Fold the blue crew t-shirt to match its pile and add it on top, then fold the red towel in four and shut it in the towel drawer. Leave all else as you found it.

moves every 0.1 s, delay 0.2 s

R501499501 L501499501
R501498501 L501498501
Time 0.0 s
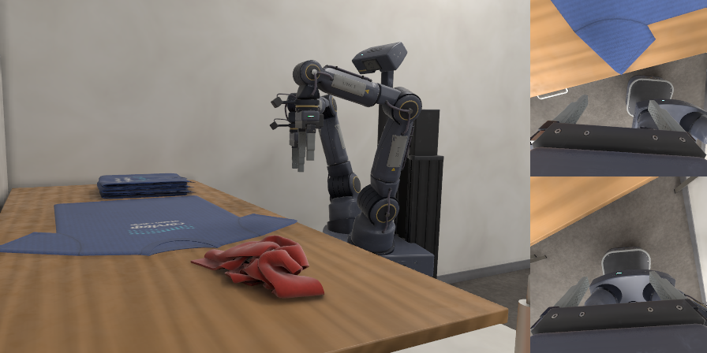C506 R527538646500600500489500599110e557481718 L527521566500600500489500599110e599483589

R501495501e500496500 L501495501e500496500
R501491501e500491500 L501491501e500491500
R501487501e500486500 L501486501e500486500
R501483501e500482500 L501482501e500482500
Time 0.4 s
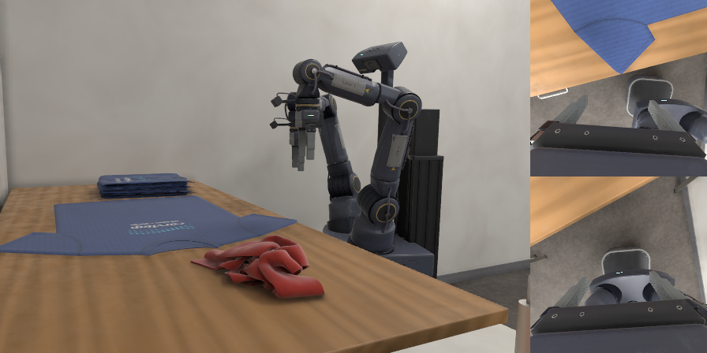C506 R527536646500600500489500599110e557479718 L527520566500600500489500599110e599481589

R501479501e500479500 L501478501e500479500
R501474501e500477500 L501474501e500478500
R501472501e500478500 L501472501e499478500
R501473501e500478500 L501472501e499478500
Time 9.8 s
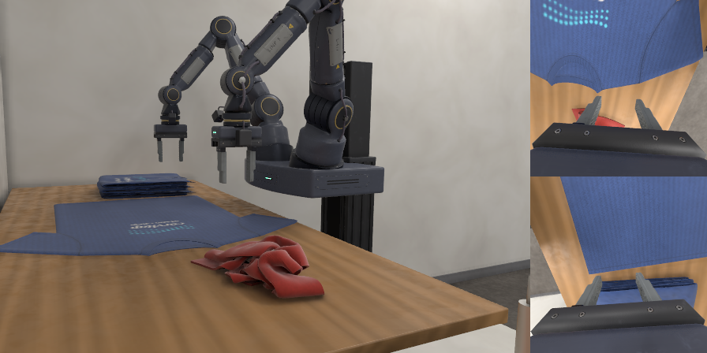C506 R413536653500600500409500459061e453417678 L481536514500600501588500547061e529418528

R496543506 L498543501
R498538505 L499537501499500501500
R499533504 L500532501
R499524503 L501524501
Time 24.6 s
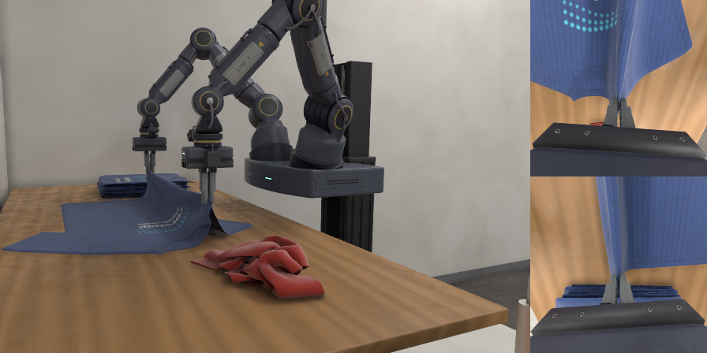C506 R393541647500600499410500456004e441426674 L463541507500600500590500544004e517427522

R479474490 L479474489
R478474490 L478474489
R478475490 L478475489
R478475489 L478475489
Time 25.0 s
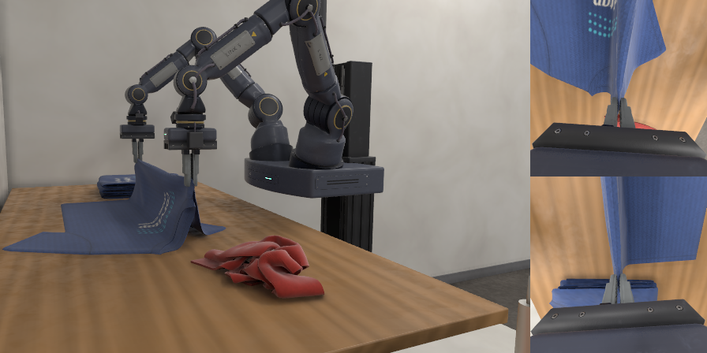C506 R384530643500600499410500456004e441426672 L454530502500600500590500544004e515427523

R478475490 L478474489
R478475490 L478475489
R478475490 L478475489
R477475489 L478476488
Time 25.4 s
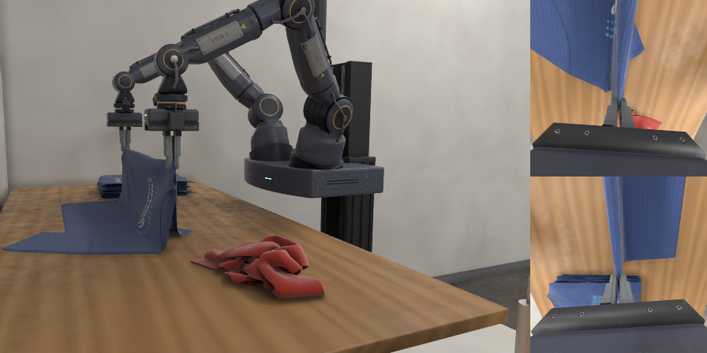C506 R375520638500600499410500456004e438428669 L445520498500600500590500544004e511429523

R480479490 L481479490
R484483492 L484483492
R488487495 L488486494
R492490497 L492490496
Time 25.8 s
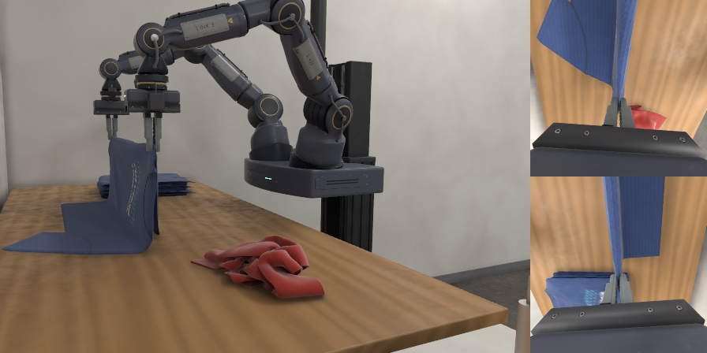C506 R366511634501600499410500456004e435431665 L436511493500600500590500544004e506432523

R496494498
L500498499
hold
hold
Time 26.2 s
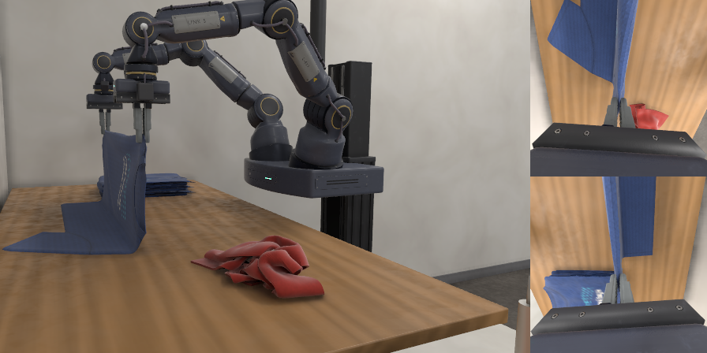C506 R363508632500600499410500456004e433433663 L433508492500600500590500544004e504433523

hold
hold
hold
hold
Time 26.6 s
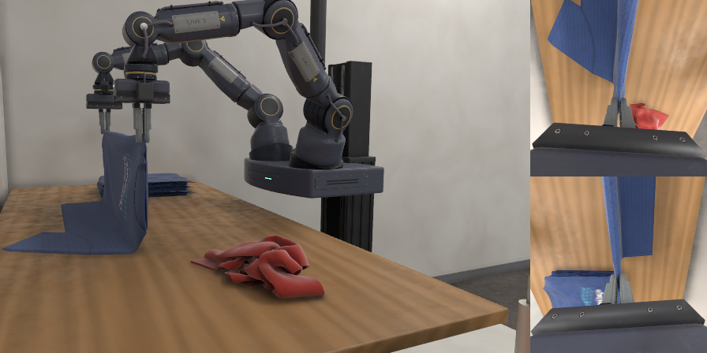C506 R363508632500600499410500456004e433433663 L433508492500600500590500544004e504434523

hold
L502498500
hold
hold
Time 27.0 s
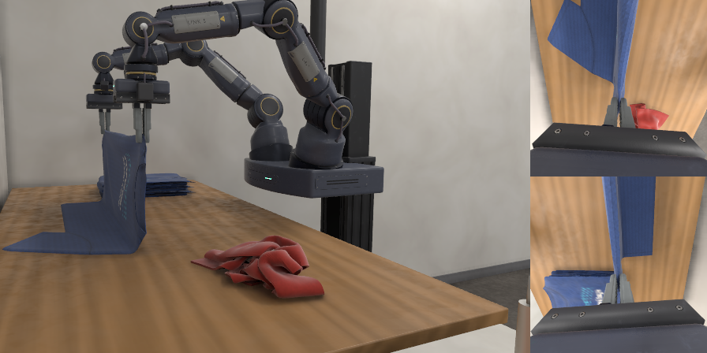C506 R363508632500600499410500456004e433433663 L433508492500600500590500544004e504433523

hold
hold
hold
hold
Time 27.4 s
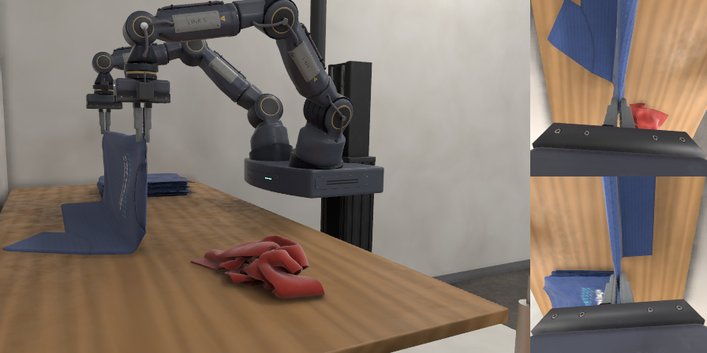C506 R363508632500600499410500456004e433433663 L433508492500600500590500544004e504433523

hold
hold
hold
hold
hold
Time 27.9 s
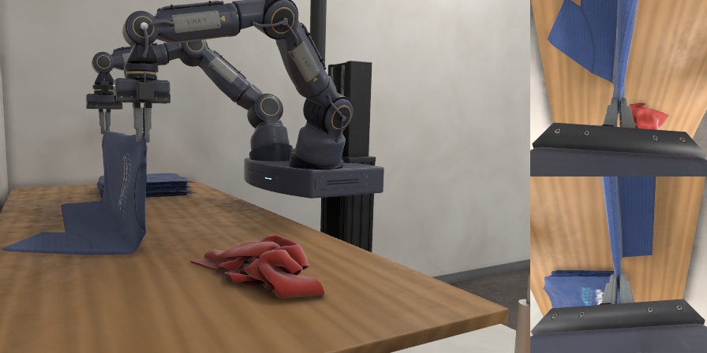C506 R363508632500600499410500456004e433433663 L433508492500600500590500544004e504433523

hold
R504501502 L504501502
R508503504500500501500 L508503504499500501500
R512505507500500502500 L513505506499500502500
R516506509499500503500 L516506507499500502500
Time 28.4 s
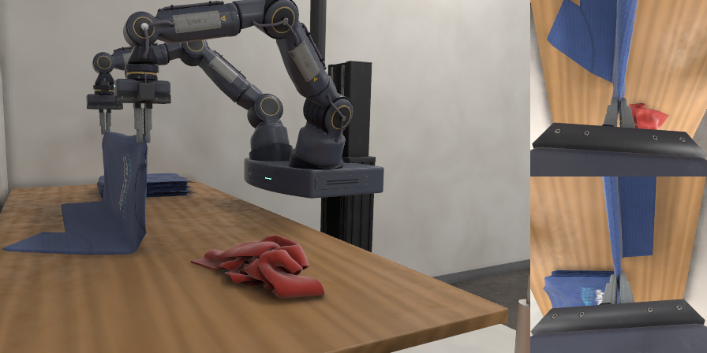C506 R364509633500600499410500456004e434432664 L434509492499600500590501544004e505432523

R519509510499500503500 L519509509499500502500
R522511511499500503500 L522511511498500503500
R523513512499500504500 L524513511498500504500
R524514512498501504500 L524514511498500504500
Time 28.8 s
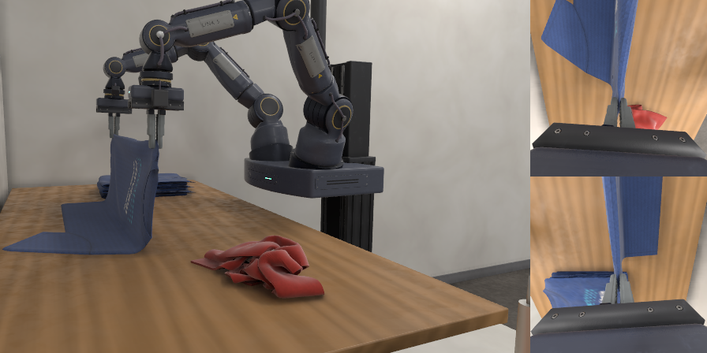C506 R371513636496600498411496456004e440426669 L441512496496600498590505544004e513427524

R523516511498500504500 L523516510499500504500
R521517510498500504500 L521517510498500504500
R520519510498500504500 L520519510498500504500
R520519510498500504500 L520519510498500504500
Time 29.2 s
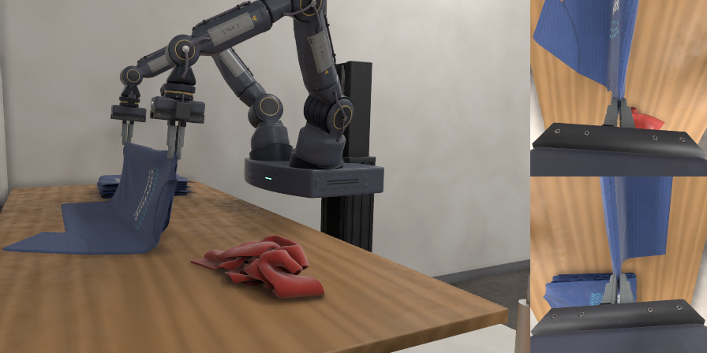C506 R380519641490599495411489456004e446421674 L450519500490599495589511544004e520422526

R519520510498500504500 L519520508498500504500
R518520509498500505500 L518521508497500504500
R518521509498500505500 L518521509498500504500
R517521509498500504500 L518521509498500504500
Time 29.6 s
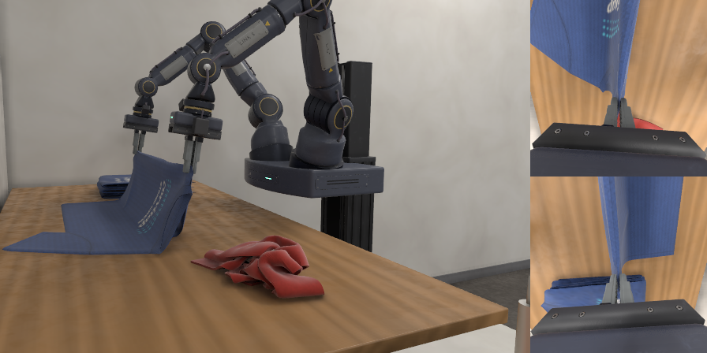C506 R387528644484598493412482456004e450419677 L457528504485598492588517543004e524420527

R518522510498500504500 L518521508498500505500
R518521509498500504500 L518521508497500505500
R519521509498500505500 L519521508497500505500
R518521509497500506500 L519521509497500505500
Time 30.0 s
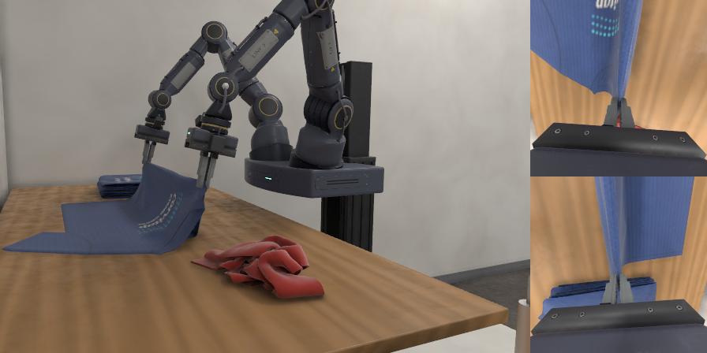C506 R394537648478597490413476457004e450419679 L464537507479597489587524543004e526420527

R518520509497500506500 L518520509497500506500
R518520509497500506500 L518521509497500507500
R518520509497500506500 L518521510497500507500
R519521509497500507500 L518520510497500507500
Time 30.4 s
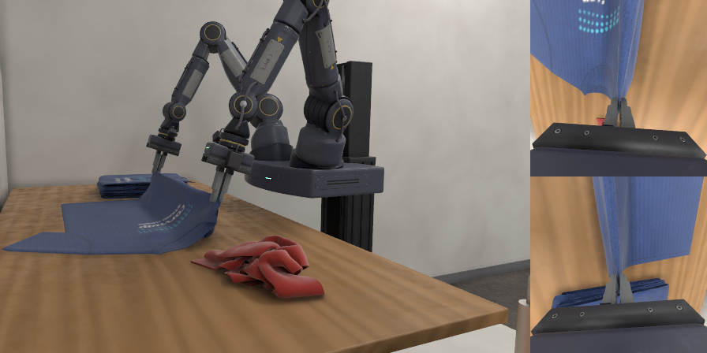C506 R401546651470594486415467458004e449420676 L471546511471594485585533542004e520419530

R518520509497500507500 L518518509496500506500
R519519509497500507500 L520518507496499506500
R519518510497500506500e479518490 L520518507496499506500
R520517510498500505500e478520495 L520517508497500506500
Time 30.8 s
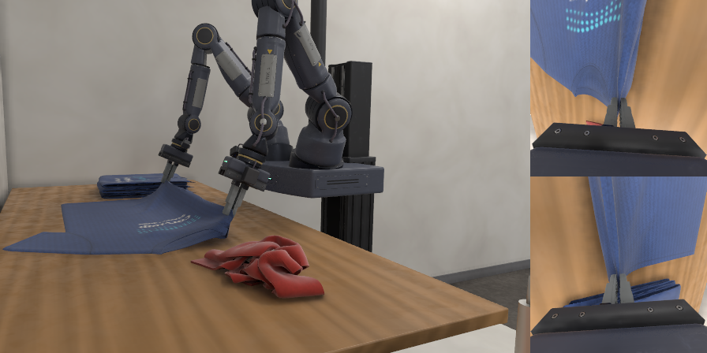C506 R409554655462590481419457460004e443424667 L479554515463591482582542540004e499424540

R518515510498501504500 L519515508497500505500
R515511508499501503500 L516511507
R513509506499500503500 L513509506499500502500
R509506504 L509506504499500502500
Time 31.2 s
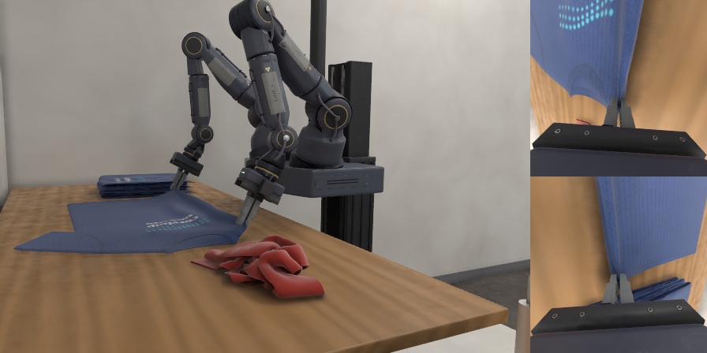C506 R416561659457588479421452462004e434431666 L486560518457588478579548539004e488434538

R506503503 L506503502
hold
L501500500
hold
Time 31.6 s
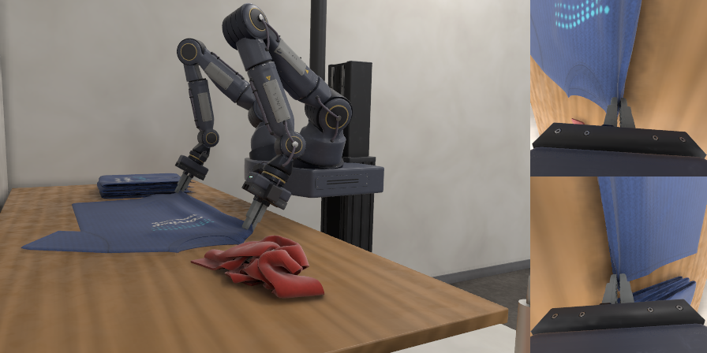C506 R418562660455587478422450462004e432435666 L488562519456587478578550538004e486438536

hold
hold
R501499501500500500526 L501499500500500500527
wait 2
R500500500
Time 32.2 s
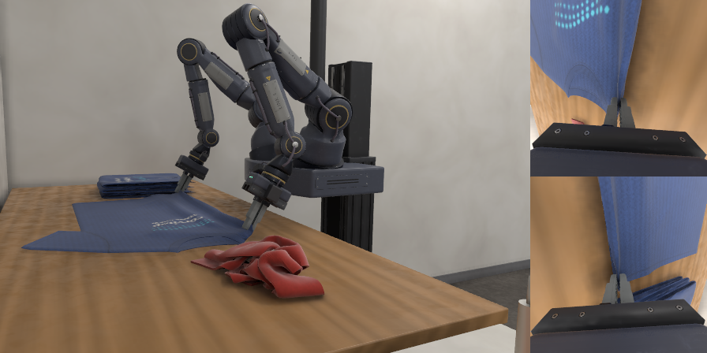C506 R418562660455587478422450462004e432434666 L488562519456587478578549538004e486438536

hold
hold
hold
hold
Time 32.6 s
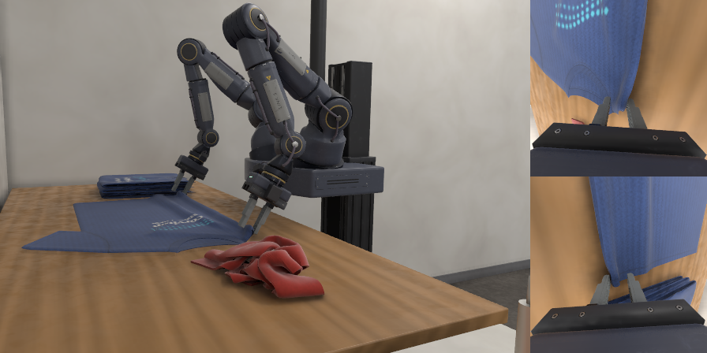C506 R418562660455587478422450462030e432434666 L488562519456587478578550538031e486438536

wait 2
R503497501 L502498501
R506494502 L505494503
R509488504500500499503 L509488504501500499503
R512482505501500498500 L512481505
R510474504502499495508 L509475504503500496508
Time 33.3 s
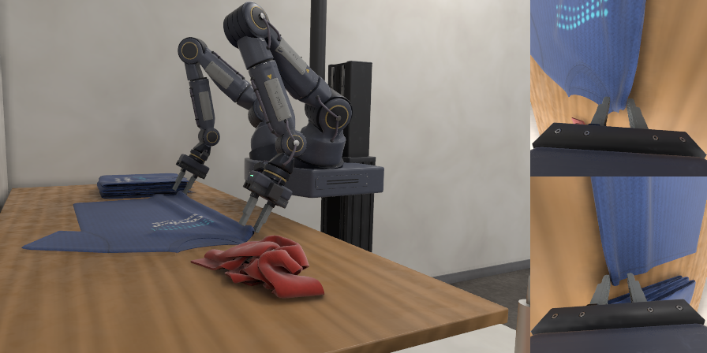C506 R420560661456587478422451462030e434432668 L490560520456587478578549538031e489435536

R503468500503499491500 L502469502505500492500
R497468499504500490513 L496469499505500491505
R495477499504500493500 L496478498503500493500
R495486498503500496500 L496487497502500495500
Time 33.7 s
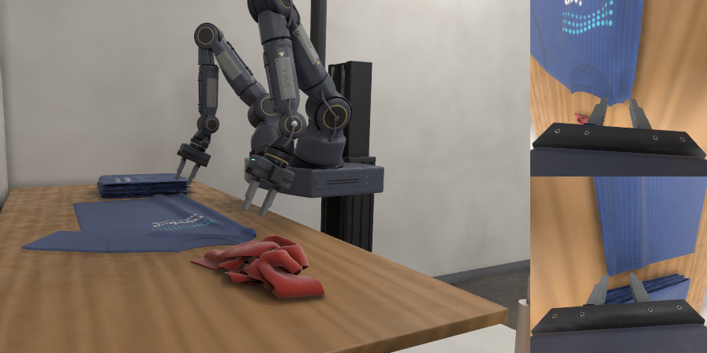C506 R421548661465592482418460459044e452417675 L491548521464592483582540541044e508417542

R495490498502500496500 L496491499503500496500
R496490498502500497500 L496491498502500496500
R496490499502500497500 L496491498501500497500
R496490497501500497500 L495491498501500497500
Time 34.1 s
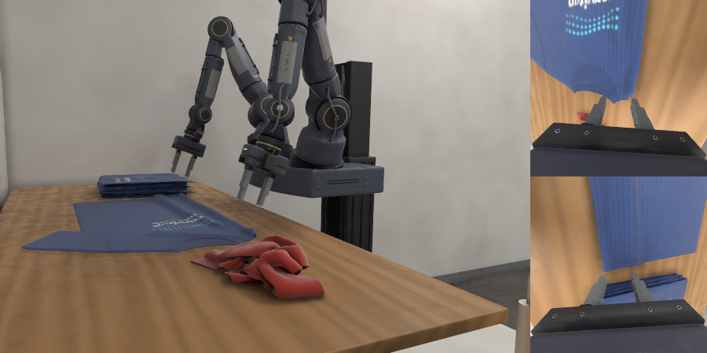C506 R419544660470594485416467458044e459414680 L489544520470594486585533542044e522413540

R494490497501500496505 L494489496501500496506
R487487494503500493500 L487486490502500493500
R480486490505500491507e495503499 L479485489505500491507
R473489485505500491500 L471488489506500491500
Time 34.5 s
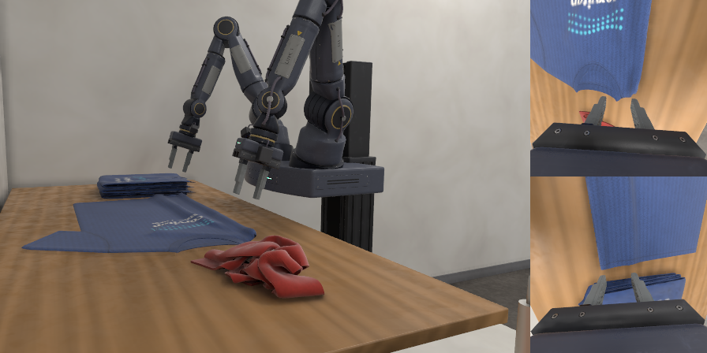C506 R416539659477596488414474457049e462414685 L486539517477596487586527543044e535414533

R468493483504500492500 L466492487505500493504
R465495483503500493500 L464495485503500494500
R465496483502500495500 L464497484503500495500
R465497482502500496500 L465497484502501495500
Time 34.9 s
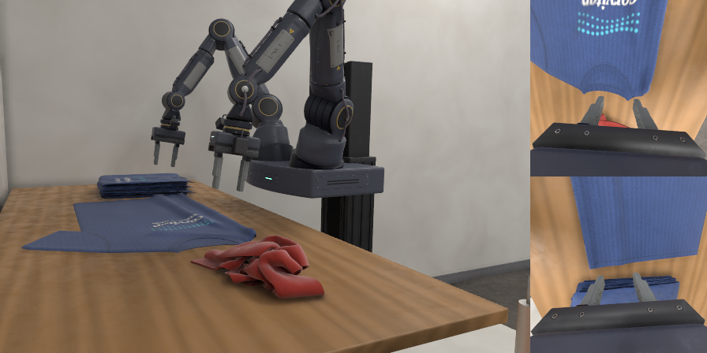C506 R403536652488599494411487456051e454418681 L473536511488599494589514544052e530419527

R465498482502500496503 L465498483502500495500
R465498482502500496500 L464498483502500496500
R466498483502500496500 L466499483502500496503
R469498484502500497500 L470499485501500497500e476522488
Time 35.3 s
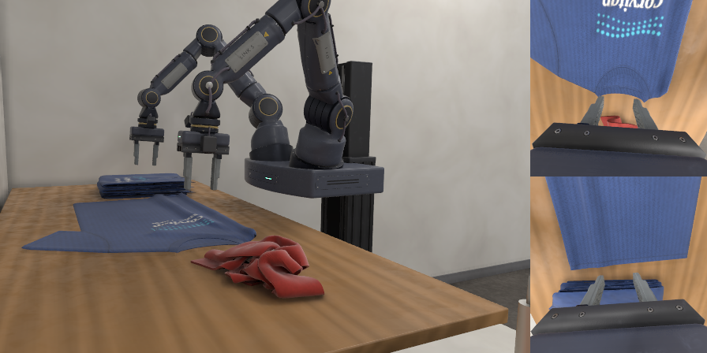C506 R388535645495600497411494456051e443424675 L458535504495600498589506545052e519426521

R474499487501500497500 L474499487501500498500
R482500490501500498500 L481499490501500498500
R487500494 L486499494
R493499496 L493499497
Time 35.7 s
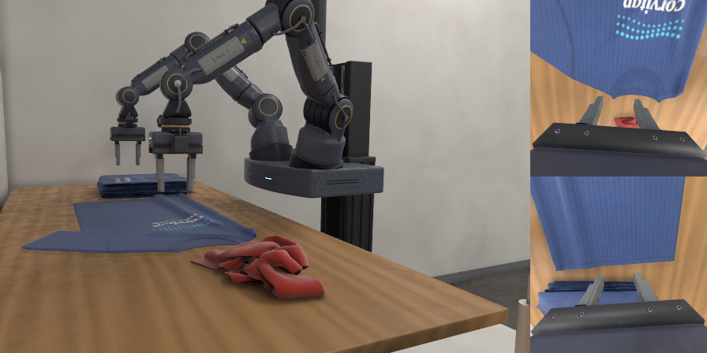C506 R377535639500600499410500456054e435432670 L447535499499600500590501545055e511434517

R498498499500500500500
R501499500 L501499500
hold
hold
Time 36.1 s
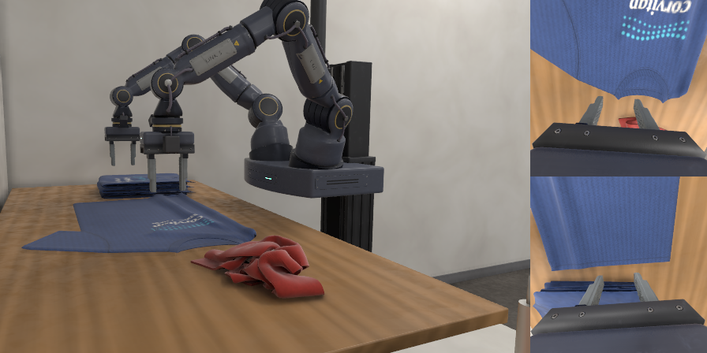C506 R375535638500600500410500456054e433433669 L445535498500600500590500544055e509435517

hold
R498502499 L498502499
R495506497 L494506498
R491511495 L490511496
R488515493 L487515495
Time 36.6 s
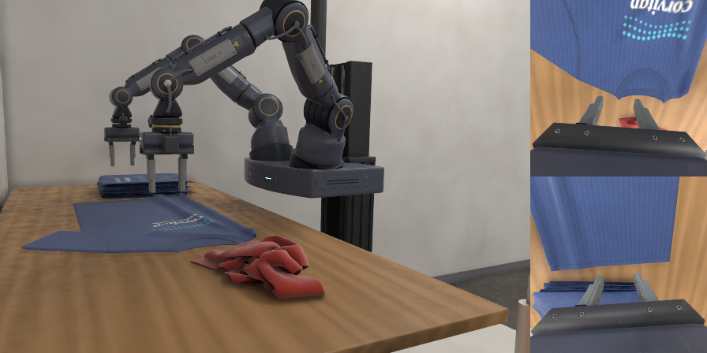C506 R374536637500600500410500456054e432434668 L443536497500600500590500544055e508437517

R486520492 L485520493
R485525491 L484525493
R486529492500500501500 L485529493500500500500
R488530493 L487529494
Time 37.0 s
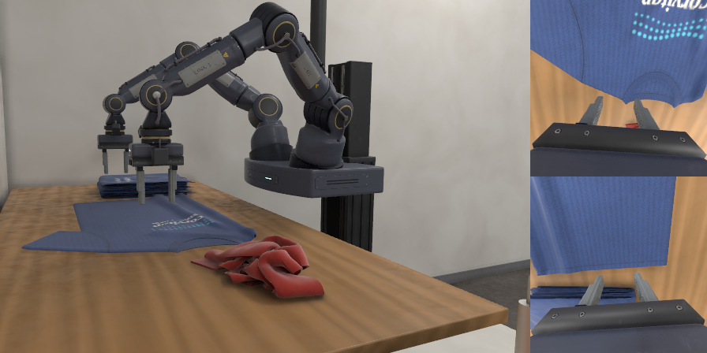C506 R368544634501600500410500456054e426442664 L437544495500600500590500544055e501445515

R491531495 L490531495
R494531497 L493531497
R496529498 L496529498
R497524499 L498523499
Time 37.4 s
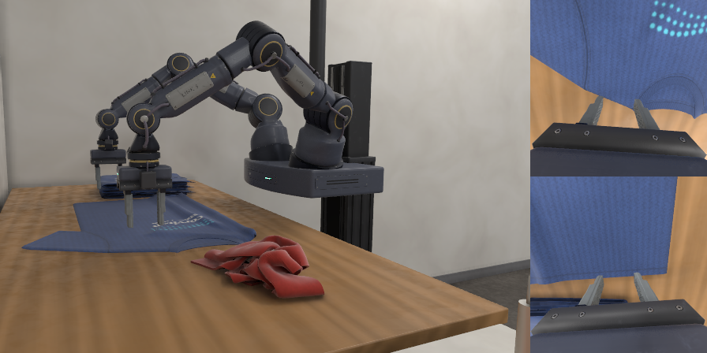C506 R364557631500600500410500456054e421452661 L432557492500600500590500544055e495455513

R499517499 L499517500
R500512500 L500512500
R501506500 L501507500
L501502500
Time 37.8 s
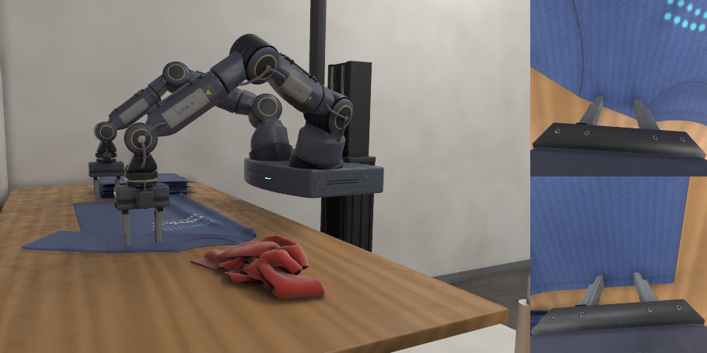C506 R363566631500600500410500456054e419458659 L431565492500600500590500544055e492461512

hold
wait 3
R501500500
R501501500 L501501500
R501502500 L501503500
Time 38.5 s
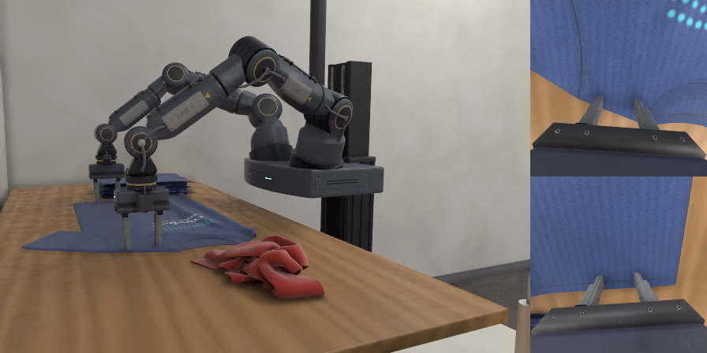C506 R363566631500600500410500456054e419459659 L431566492500600500590500544055e492461512

R501503501 L501503501
R501504501 L501503501500500500497
L501503501500500500496
R501503500500500500490 L501503501500500500490
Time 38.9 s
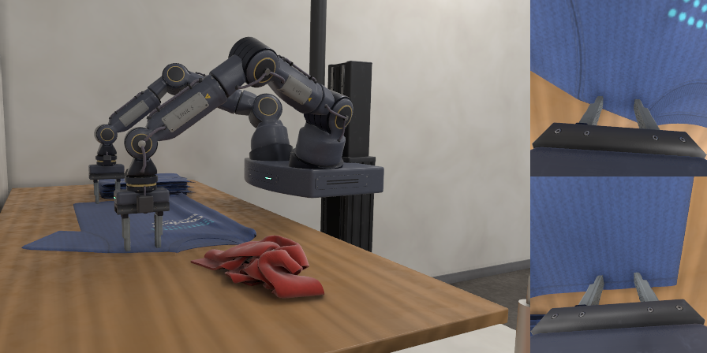C506 R363567631499600500410499456054e418459659 L431567492500600500590500544055e492462512

R501503500500500500490
R501503500500500500490
hold
R501503501500500500503
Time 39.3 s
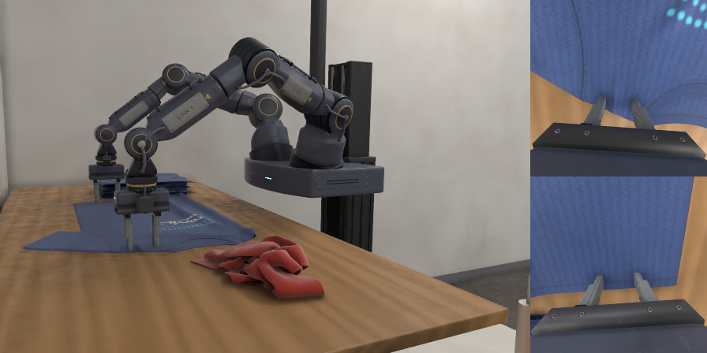C506 R363567631500600500410500456045e418460659 L431567492500600500590500544046e492462512

R501502501 L501502500
R502502501500500500490 L501502500500500500493
R502503501500500500490
R502503501500500500490
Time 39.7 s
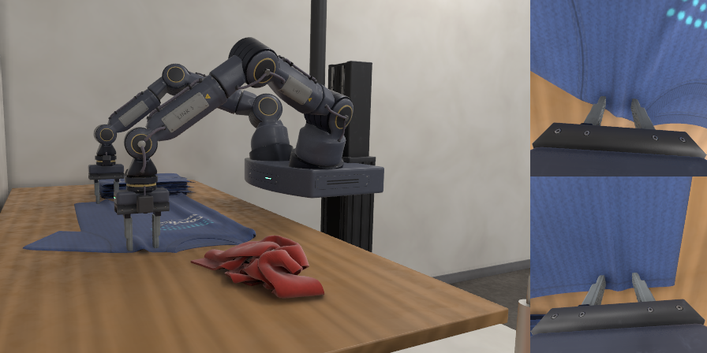C506 R363567631500600500410500456048e418460659 L431567492500600500590500544039e492462512

R502502501
L501503501
R501503501500500500503
R501503501500500500494 L501502501500500500493
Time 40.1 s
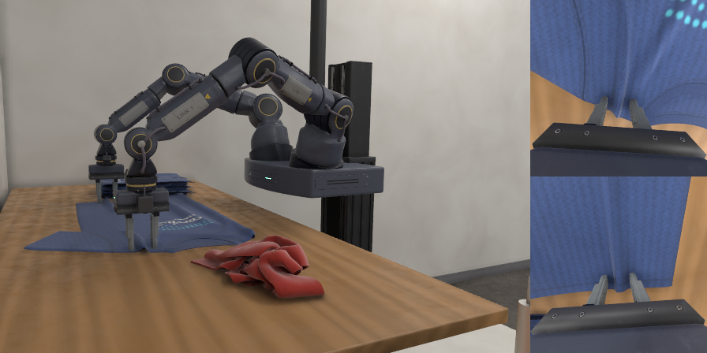C506 R363567631500600500410500456038e418459659 L431567492500600500590500544039e492462512

hold
R501502501500500500490 L501503501
R502502501500500500490
R501503501500500500503
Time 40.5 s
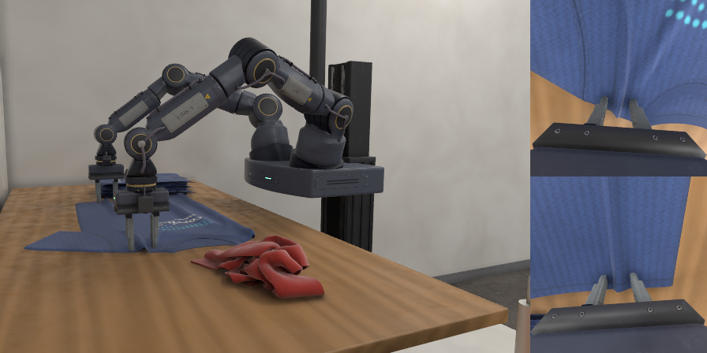C506 R363567631500600500410500456031e418460659 L431567492500600500590500544038e492462512

hold
R502503501500500500490 L501502501500500500492
R502502501500500500490
R502502501500500500490 L501503500500500500503
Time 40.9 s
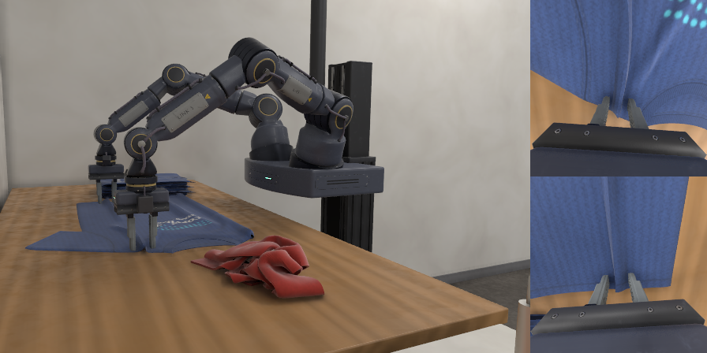C506 R363567631500600500410500456034e418460659 L431567492500600500590500544025e492462512

hold
R501503501500500500503
L501502501
R501503501500500500494 L501502501500500500494
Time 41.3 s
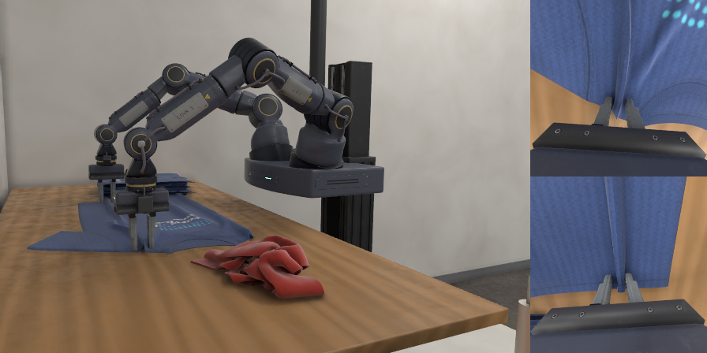C506 R363567631500600500410500456024e418459659 L431567492500600500590500544024e492462512

L502503501500500500490
R502502501500500500490 L502503501500500500490
R502502501500500500490 L502503501500500500490
R502503501500500500490
